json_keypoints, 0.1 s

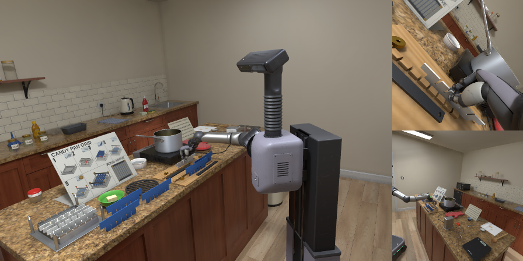R 385 -654 54, 12 -10 -99, 75 -65 15, 0, tips 12 32 105, 20 43 106, 5 44 105, -8 34 55. Base. Camera 395 940 657, -6 -96 -26, -99 8 -8
{"arm": {"points": [371.1, -642.1, 172.8, 377.5, -647.3, 52.7, 392.4, -660.2, 55.7], "thumb": [12.4, 31.6, 104.7], "index": [20.3, 42.5, 105.6], "middle": [5.0, 44.2, 104.9], "ring": [-8.3, 33.5, 55.0]}, "base": [0.0, 0.0, 0.000]}

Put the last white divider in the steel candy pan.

{"arm": {"points": [371.1, -642.3, 173.8, 377.5, -647.6, 53.7, 392.4, -660.5, 56.7], "thumb": [17.4, 64.6, 85.7], "index": [15.3, 27.5, 97.6], "middle": [4.0, 31.2, 96.9], "ring": [-8.3, 33.5, 52.0]}, "base": [-0.1, 0.0, 0.000]}
